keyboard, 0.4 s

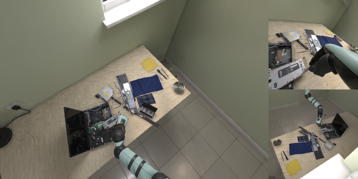R -124 900 96, -25 97 2, 32 6 95, 0, tips 15 39 124, 21 53 125, 5 53 125, -12 43 55, -28 40 51. Base. Camera 1777, 0 93 38, 100 0 0

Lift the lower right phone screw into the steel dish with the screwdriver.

> a1 r2 w2 k4 e13 l1 thumb 1 1 -1 index 0 -1 0 middle 0 -1 -1
